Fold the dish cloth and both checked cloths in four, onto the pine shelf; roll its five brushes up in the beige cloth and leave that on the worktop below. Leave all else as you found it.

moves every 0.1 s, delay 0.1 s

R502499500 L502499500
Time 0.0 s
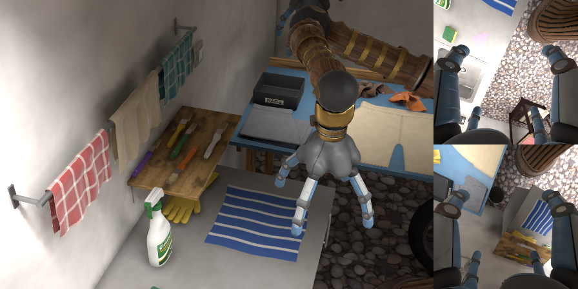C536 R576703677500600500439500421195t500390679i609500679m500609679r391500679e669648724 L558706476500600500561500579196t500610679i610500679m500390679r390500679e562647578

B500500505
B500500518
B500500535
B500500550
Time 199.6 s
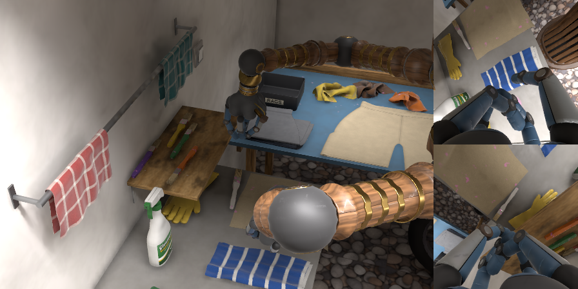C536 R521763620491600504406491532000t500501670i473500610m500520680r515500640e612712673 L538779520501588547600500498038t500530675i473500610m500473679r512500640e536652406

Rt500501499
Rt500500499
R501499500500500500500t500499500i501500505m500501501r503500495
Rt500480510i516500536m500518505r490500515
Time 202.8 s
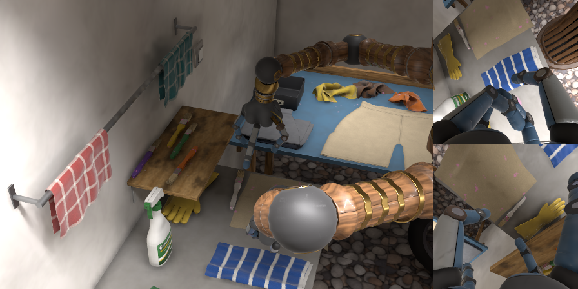C536 R533769616492600503405491531079t500444679i645500658m500543675r357500660e621713678 L538779520501588547600500498038t500530675i473500610m500473679r512500640e536652406

R503508500500498501500t500512494m500489490
R503508500t500512491m500489495
R503509500500499500500t500511488m500491499
R503510499500499501500t500512489m500495500
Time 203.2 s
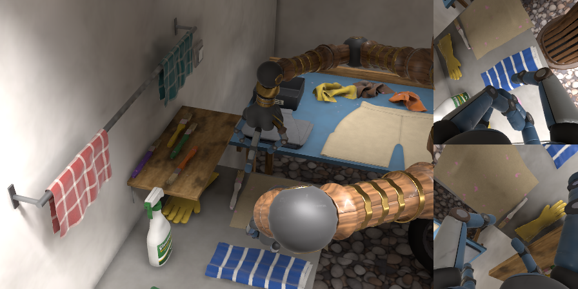C536 R533772617491600502405490529053t500458674i645500658m500531663r357500660e622715678 L538779520501588547600500498038t500530675i473500610m500473679r512500640e536652406

R503510499500499501500t500511493m500497500e502503500
R503511500500498500500
R502511501t500505499
R502512500500499501500t500504500
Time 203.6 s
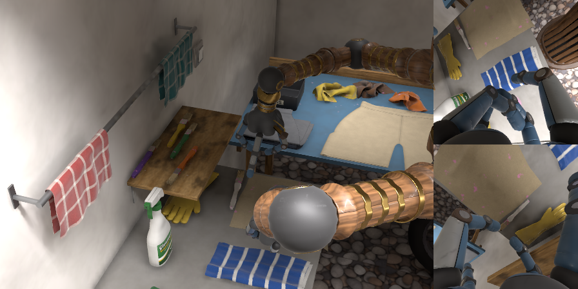C536 R534778617490600502404490526034t500472663i645500658m500525663r357500660e624717678 L538779520501588547600500498038t500530675i473500610m500473679r512500640e536652406

R502512500501499501500t500495501i499500501m500495497
R503512500501498501500t500497500i501500500m500500499r497500497
R503512500t500502500
R502510500t500505499m500502501
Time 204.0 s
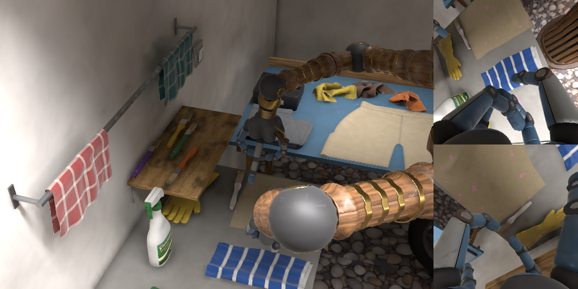C536 R534783617489599503404489524033t500470664i645500658m500523662r357500660e625720677 L538779520501588547600500498038t500530675i473500610m500473679r512500640e536652406

R501505500500499500500r496500496
hold
hold
R501505499500500501500
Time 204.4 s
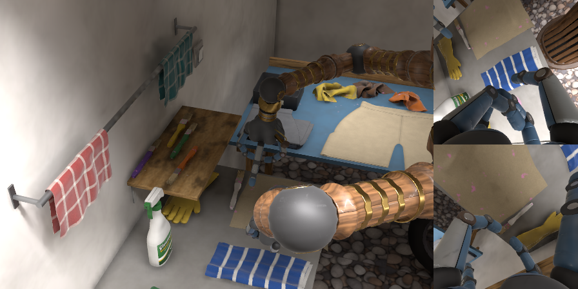C536 R535786617489599503403489523030t500475663i646500657m500525663r357500660e626722677 L538779521501588547600500498038t500530675i473500610m500473679r512500640e536652406

R502510499500499501500
R502511500
R501510500500499501500e500502499
R501510500
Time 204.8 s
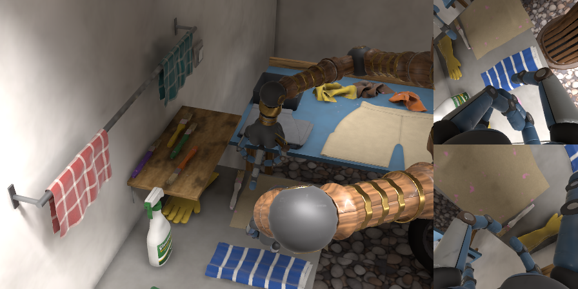C536 R535790617488599503403488522030t500475663i646500657m500525663r357500660e627724676 L538779520501588547600500498038t500530675i473500610m500473679r512500640e536652406

R501509500500499500500
R500509500
R500509500
R500509500
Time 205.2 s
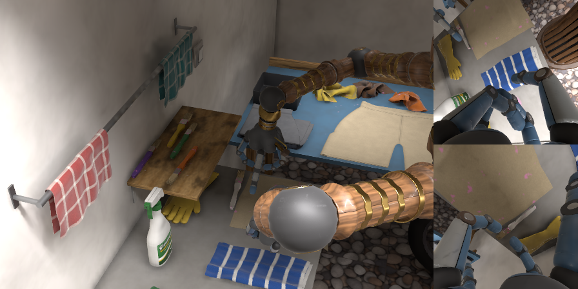C536 R535794617488599502403488521030t500475663i646500657m500525663r357500660e628725676 L538779520501588547600500498038t500530675i473500610m500473679r512500640e536652406

R499509500
R498508500
R498508501
R498508501
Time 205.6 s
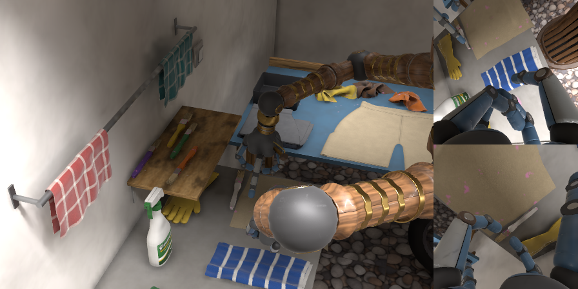C536 R533799617488599502403488521030t500475663i646500657m500525663r357500660e627727675 L538779520501588547600500498038t500530675i473500610m500473679r512500640e536652406

R498507500
R498507501
R498507501
R498506500
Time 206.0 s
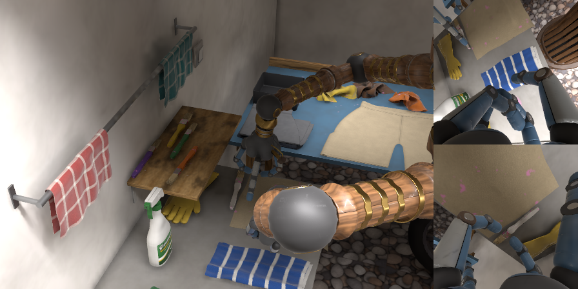C536 R532802618488599502403488521030t500475663i646500657m500525663r357500660e627729674 L538779520501588547600500498038t500530675i473500610m500473679r512500640e536652406

R497506500
R497506501
R498506501e496500498
R498506501e496499498
